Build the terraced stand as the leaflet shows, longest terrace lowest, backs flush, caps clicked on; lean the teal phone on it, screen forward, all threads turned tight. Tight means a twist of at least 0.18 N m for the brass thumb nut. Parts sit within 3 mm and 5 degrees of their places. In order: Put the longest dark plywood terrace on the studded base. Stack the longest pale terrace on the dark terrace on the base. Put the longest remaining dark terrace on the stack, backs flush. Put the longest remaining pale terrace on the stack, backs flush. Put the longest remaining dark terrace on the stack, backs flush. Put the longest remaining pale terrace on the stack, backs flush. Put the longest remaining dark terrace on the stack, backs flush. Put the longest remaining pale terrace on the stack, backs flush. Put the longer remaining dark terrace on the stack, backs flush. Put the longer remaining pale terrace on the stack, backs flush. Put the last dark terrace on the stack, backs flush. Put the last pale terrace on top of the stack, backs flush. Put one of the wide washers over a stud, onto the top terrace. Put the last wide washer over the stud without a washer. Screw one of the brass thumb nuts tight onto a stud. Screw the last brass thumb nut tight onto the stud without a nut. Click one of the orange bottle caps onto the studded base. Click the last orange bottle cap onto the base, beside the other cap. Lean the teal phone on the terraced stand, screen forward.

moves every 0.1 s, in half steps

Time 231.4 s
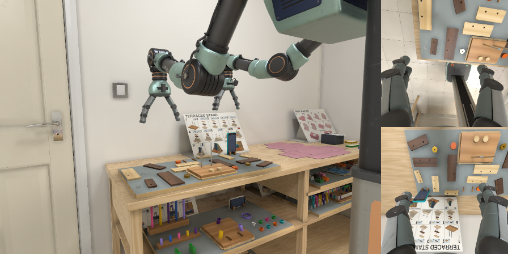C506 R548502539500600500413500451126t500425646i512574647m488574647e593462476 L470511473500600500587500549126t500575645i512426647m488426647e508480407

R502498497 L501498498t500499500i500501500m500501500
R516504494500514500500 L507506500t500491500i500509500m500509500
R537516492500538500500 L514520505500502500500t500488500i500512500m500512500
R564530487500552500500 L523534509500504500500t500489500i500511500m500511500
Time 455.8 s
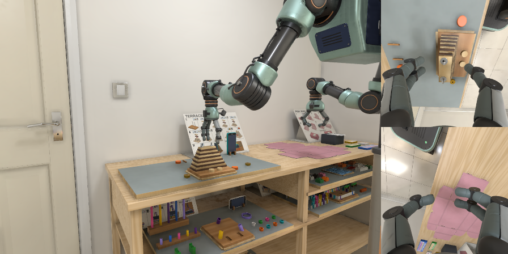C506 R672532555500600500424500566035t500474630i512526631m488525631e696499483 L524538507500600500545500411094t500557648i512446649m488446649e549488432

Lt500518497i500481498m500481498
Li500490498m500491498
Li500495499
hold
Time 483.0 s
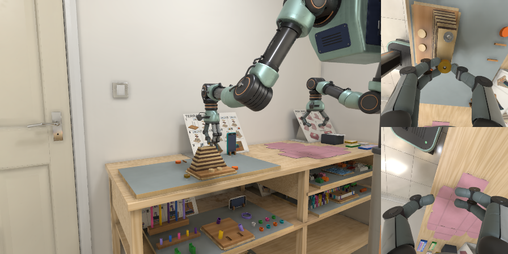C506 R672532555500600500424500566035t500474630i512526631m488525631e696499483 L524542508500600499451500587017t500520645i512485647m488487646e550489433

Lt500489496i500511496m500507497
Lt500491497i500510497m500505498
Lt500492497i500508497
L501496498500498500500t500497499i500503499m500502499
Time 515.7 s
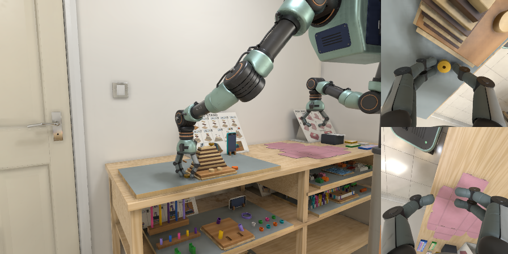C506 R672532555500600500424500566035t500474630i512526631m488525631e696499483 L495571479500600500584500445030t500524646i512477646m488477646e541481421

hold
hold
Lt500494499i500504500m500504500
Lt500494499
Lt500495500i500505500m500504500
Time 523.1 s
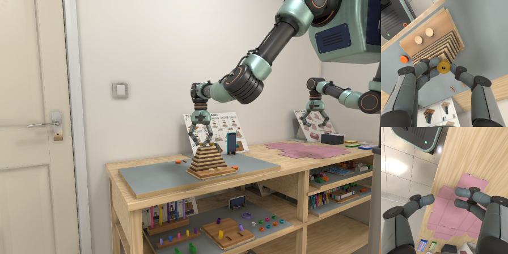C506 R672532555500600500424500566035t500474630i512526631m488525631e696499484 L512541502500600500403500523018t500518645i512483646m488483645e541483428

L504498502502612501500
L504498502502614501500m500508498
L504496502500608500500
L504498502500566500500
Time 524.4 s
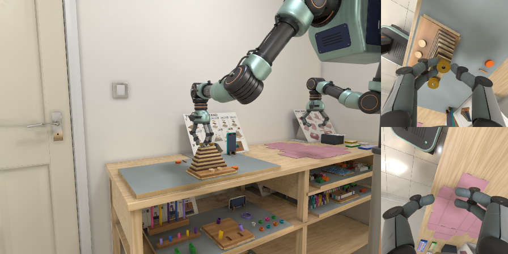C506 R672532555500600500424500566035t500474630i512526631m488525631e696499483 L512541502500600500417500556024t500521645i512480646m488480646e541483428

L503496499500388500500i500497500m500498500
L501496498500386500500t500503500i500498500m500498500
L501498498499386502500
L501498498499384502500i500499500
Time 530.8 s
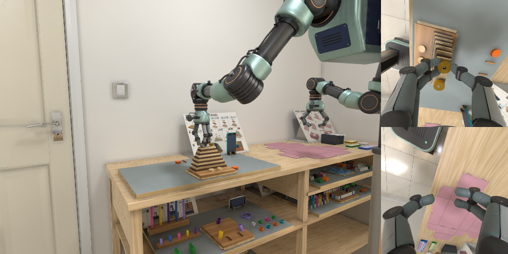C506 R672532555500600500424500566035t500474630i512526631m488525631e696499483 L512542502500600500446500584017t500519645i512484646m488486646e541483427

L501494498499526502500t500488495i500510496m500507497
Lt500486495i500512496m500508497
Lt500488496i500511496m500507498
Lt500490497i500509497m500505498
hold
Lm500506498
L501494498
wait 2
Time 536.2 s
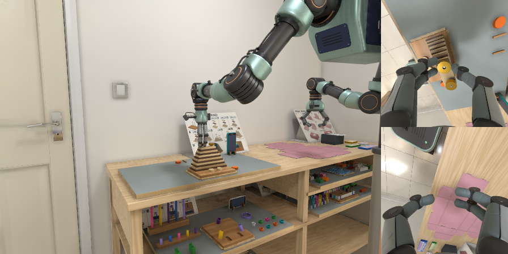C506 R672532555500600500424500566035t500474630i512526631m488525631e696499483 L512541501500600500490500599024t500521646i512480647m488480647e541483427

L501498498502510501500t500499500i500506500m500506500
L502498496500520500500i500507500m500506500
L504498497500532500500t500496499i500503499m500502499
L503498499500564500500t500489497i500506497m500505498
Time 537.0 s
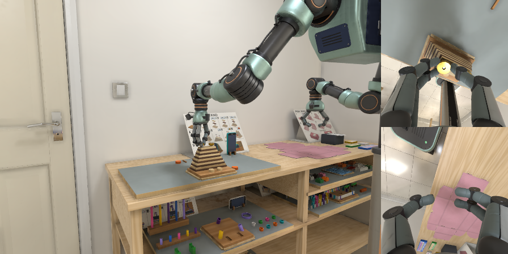C506 R672532555500600500424500566035t500474630i512526631m488525631e696499483 L512542501500600500570500571018t500519645i512484647m488484646e541483427

L501496498500610500500t500487495i500510497m500509497
L501496498500612500500t500485494i500511496m500510496
L501496498500612500500
L501496498500610500500i500511496
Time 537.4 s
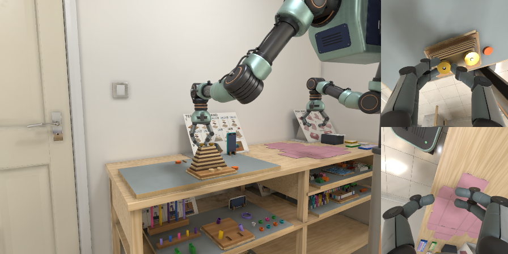C506 R672532555500600500424500566035t500474630i512526631m488525631e696499483 L512542501500600500600500498018t500519645i512484647m488484646e541483427

L501496498500612500500
L501496498500612500500
L501496498500612500500
L500496500500612500500
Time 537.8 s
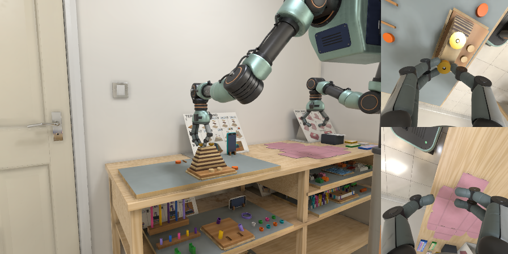C506 R672532555500600500424500566035t500474630i512526631m488525631e696499483 L512542501500600499567499425018t500519645i512484647m488484646e541483427

L502496501500610500500
L502496501500612500500t500486494i500510496m500509497
L502496501502614501500t500484494i500511496m500510497
L503496499501610498500
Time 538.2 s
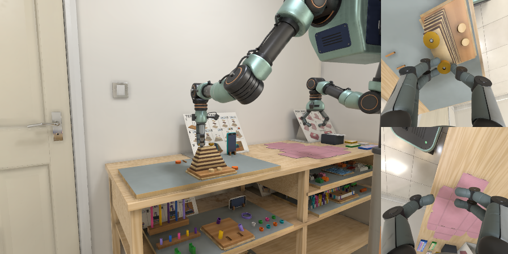C506 R672532555500600500424500566035t500474630i512526631m488525631e696499483 L512542501500600500492500400018t500519645i512484646m488484646e541483427

L503496499500612500500
L503496499500612500500t500485494
L503496499500612500500
L503496499500612500500
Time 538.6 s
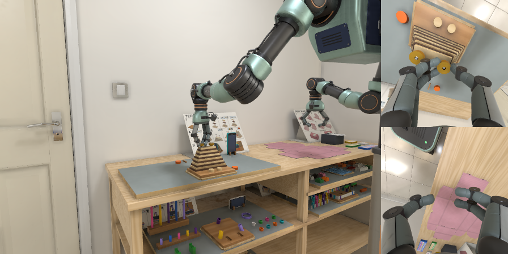C506 R672532555500600500424500566035t500474630i512526631m488525631e696499483 L512542501500600500422500437017t500519645i512484647m488484646e541483427

L504496500500612500500
L504496500500612500500
L504496500500612500500
L504496500500614500500
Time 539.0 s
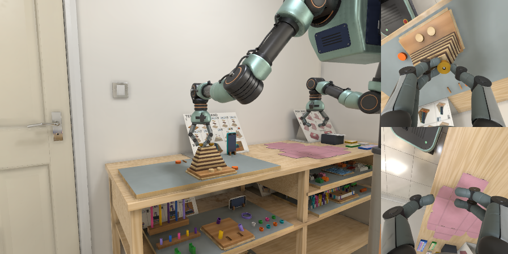C506 R672532555500600500424500566035t500474630i512526631m488525631e696499483 L512542501500600500401500514017t500519645i512484647m488484646e541483427

L504496500500612500500
L504496497500610500500
L504496497500604500500
L504496497500564500500
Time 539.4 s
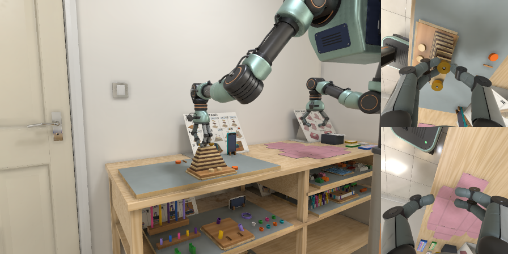C506 R672532555500600500424500566035t500474630i512526631m488525631e696499483 L512542501500600500441500581017t500519645i512484647m488484646e541483427

L504496497500524500500
hold
Lt500489496i500508497m500507497
Lt500491497i500506498m500506498
Lt500497499i500502499m500502499
L504496497500490500500t500501500i500499500m500499500
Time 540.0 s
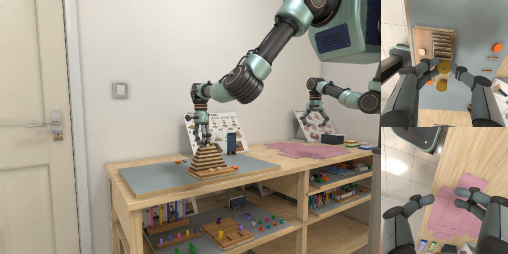C506 R672532555500600500424500566035t500474630i512526631m488525631e696499483 L512542501500600500450500587019t500519646i512484647m488484646e541483427

L504496497500450500500t500502500i500498500m500498500
L503496499500410500500t500502500i500497500m500497500
L503496499500390500500t500503500i500496500m500496500
L503498499500386500500t500504499i500495500m500495500
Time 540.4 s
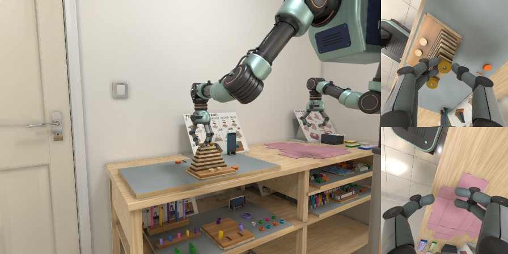C506 R672532555500600500424500566035t500474630i512526631m488525631e696499483 L512541501500600500412500548025t500523646i512481647m488480647e541483427

L503498499500386500500t500502500i500496500
L503498499499384502500
L501496498499386502500
L501496498500384500500
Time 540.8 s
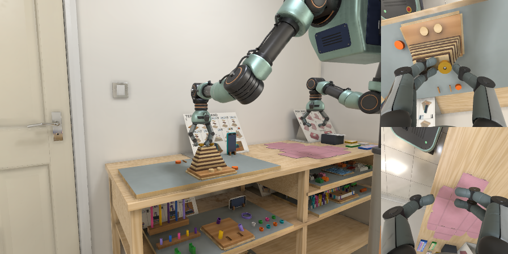C506 R672532555500600500424500566035t500474630i512526631m488525631e696499483 L512541501500600499405500468031t500525646i512477647m488477647e541483427

L501498498500386500500
L503498499500386500500
L503498499500386500500
L503496499500386500500
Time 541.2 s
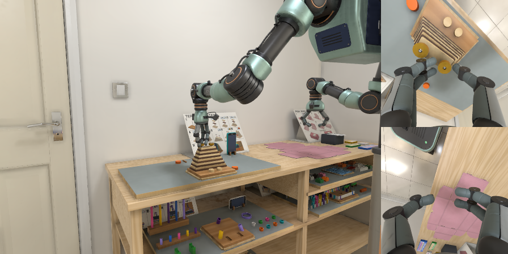C506 R672532555500600500424500566035t500474630i512526631m488525631e696499483 L512541501500600499462500408031t500525646i512477647m488477647e541483428

L501498498499388502500
L501498498499386502500
L503498499502386501500
L503496499502386501500
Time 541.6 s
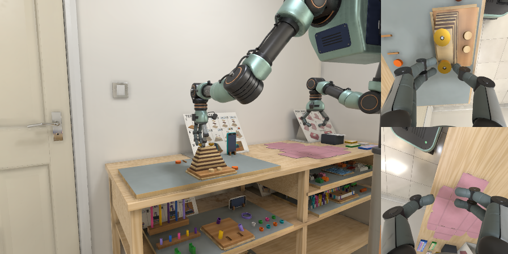C506 R672532555500600500424500566035t500474630i512526631m488525631e696499483 L512541501500600500543500410031t500525646i512477647m488477647e541483427

L502498496500388500500
L503498499500384500500
L503498499500386500500
L503496499500388500500
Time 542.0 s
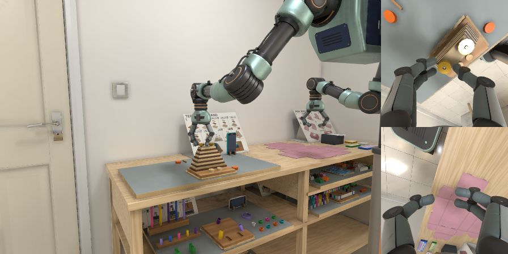C506 R672532555500600500424500566035t500474630i512526631m488525631e696499483 L512542501500600500595500470031t500525646i512477647m488477647e541483427

L501496498500384500500
L503498499500386500500
L503498499500384500500
L504498497500388500500
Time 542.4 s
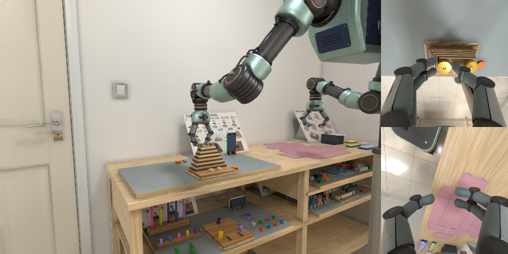C506 R672532555500600500424500566035t500474630i512526631m488525631e696499483 L512541501501600500586499552031t500525646i512477647m488477647e541483427

L502498496500388500500
L503498499499386502500
L503498499499386502500
L503496499500394500500
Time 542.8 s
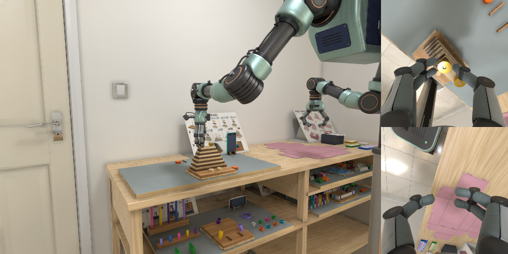C506 R672532555500600500424500566035t500474630i512526631m488525631e696499483 L512542501500600500520500598031t500525646i512477647m488477647e541483427

L501496498500432500500
hold
L503498499500496500500
hold
Lt500495500i500505500m500504500
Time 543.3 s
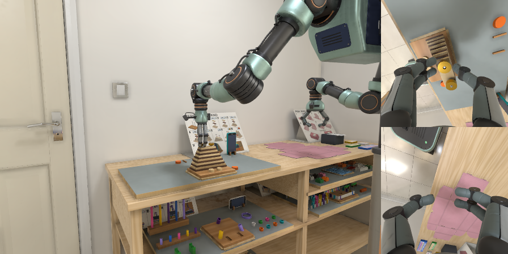C506 R672532555500600500424500566035t500474630i512526631m488525631e696499483 L512541501500600500490500599031t500525646i512477647m488477647e541483427

L503498499t500494500m500505500
L503500499t500494500i500505500m500505500
L501500498500504500500t500499500i500505500m500505500
L502498496500510500500i500505500m500505500
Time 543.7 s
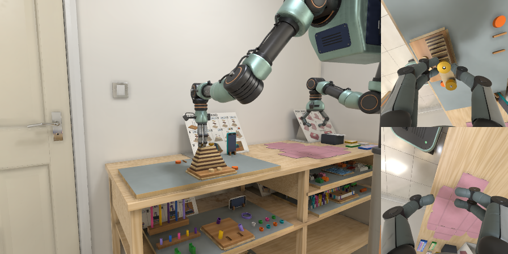C506 R672532555500600500424500566035t500474630i512526631m488525631e696499483 L512542502500600500491500600021t500520646i512482647m488482647e541483427

L502498496500518500500i500501500m500505500
L503498499502532501500t500492498i500504499m500503499
L503498499502564501500t500486495i500508497m500505497
L503498499500594500500t500482493i500512495m500509496
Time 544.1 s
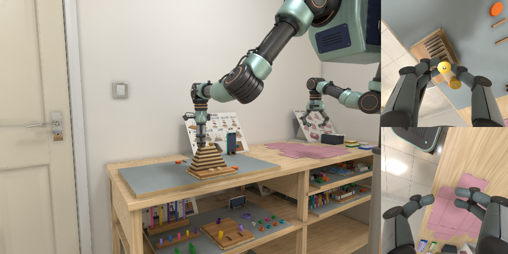C506 R672532555500600500424500566035t500474630i512526631m488525631e696499483 L512542501500600501517499598019t500519646i512483647m488484647e541483427

L501498498500610500500m500510496
L501498498500612500500
L502496496500612500500m500511496
L501496498500610500500
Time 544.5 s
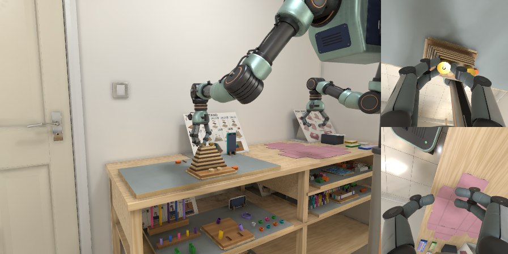C506 R672532555500600500424500566035t500474630i512526631m488525631e696499483 L512542501501600500583499556017t500519645i512484646m488484646e541483427

L501496498502612501500
L501496498502610501500
L501496498500612500500
L501496498500612500500
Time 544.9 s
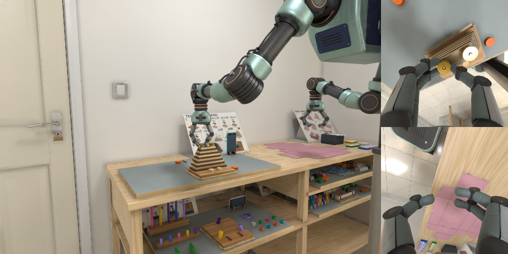C506 R672532555500600500424500566035t500474630i512526631m488525631e696499483 L512542501501600500598499478017t500519645i512484646m488484646e541483427

L500496500500612500500
L500496500500612500500
L503496499500610500500
L503496499502614501500
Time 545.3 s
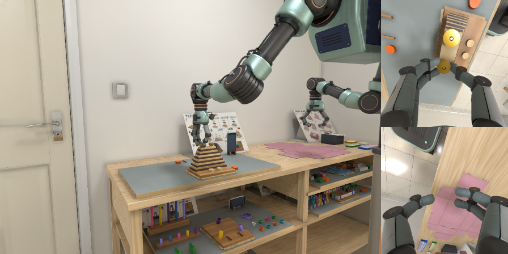C506 R672532555500600500424500566035t500474630i512526631m488525631e696499483 L512542501500600499550499414017t500519645i512484646m488484646e541483428

L502496501502610501500
L502496501500610500500
L502496501500612500500
L503496499500610500500
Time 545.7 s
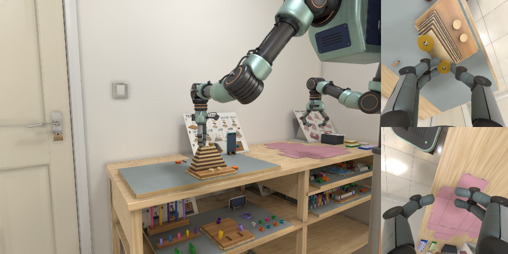C506 R672532555500600500424500566035t500474630i512526631m488525631e696499483 L512542501500600500473500404017t500519645i512484646m488484646e541483427

L503496499500612500500
L504496500500614500500
L504496500500610500500
L504496500500612500500
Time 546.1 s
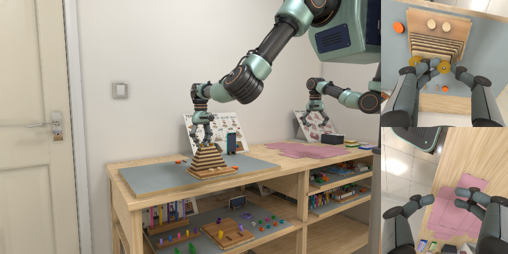C506 R672532555500600500424500566035t500474630i512526631m488525631e696499483 L512542501500600500411500455017t500519645i512484646m488484646e541483427

L504496500500612500500
L504496500500610500500
L504496500500610500500
L504496497500610500500
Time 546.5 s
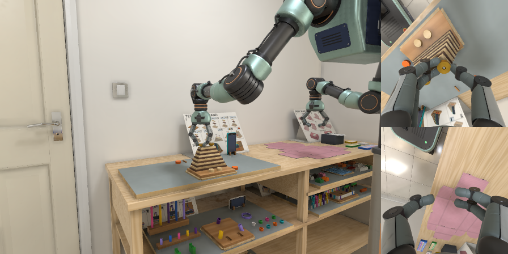C506 R672532555500600500424500566035t500474630i512526631m488525631e696499483 L512542501500600500406500534017t500519645i512484646m488484646e541483427

L504496497500612500500
L504496497500606500500
L504496497500566500500
L504496497500524500500
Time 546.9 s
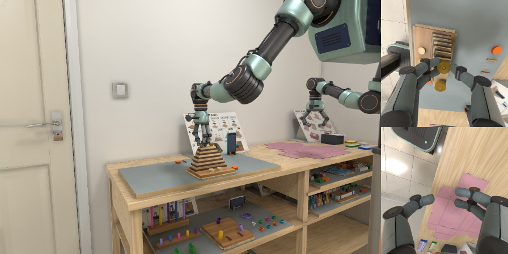C506 R672532555500600500424500566035t500474630i512526631m488525631e696499483 L512542502500600500448500585017t500519645i512484646m488484646e541483427

hold
hold
Lt500488495i500508497m500508497
L504496497500490500500t500496499i500503499m500503499
L504494497500450500500t500501500i500499500m500499500
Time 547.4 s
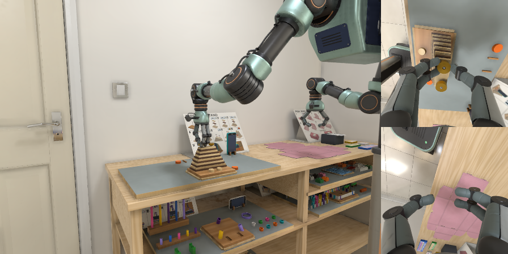C506 R672532555500600500424500566035t500474630i512526631m488525631e696499483 L512542501500600500448500585018t500519646i512484646m488484646e541483427

L504496497500410500500t500502500i500498500m500498500
L503496499500392500500t500502500i500497500m500497500
L503498499500386500500t500503500i500496500m500496500
L503498499499386502500t500504499i500495500m500495500
